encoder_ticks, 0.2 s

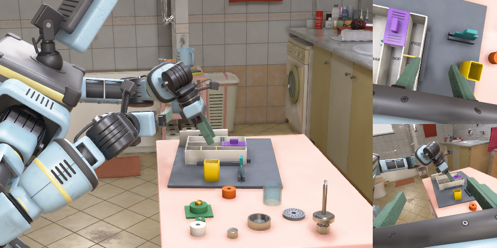R joints -6 67 60 133 -30 53 -55, 353 -285 283, 35 93 -7, 93 -35 9, 110. L joints 107 23 -66 103 -122 96 56, 572 59 109, 44 -12 -89, -26 -97 0, 52. Torso joints 368. Base. Camera 286 -1466 603, 13 95 -28, 99 -15 -2
1979,2811,2726,3559,1709,2649,1422,110,3263,2311,1297,3225,661,3143,2682,52,368,0,0,2048

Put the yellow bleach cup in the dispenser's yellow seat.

1979,2811,2726,3559,1709,2649,1422,110,3264,2272,1290,3267,667,3182,2743,52,368,0,0,2048
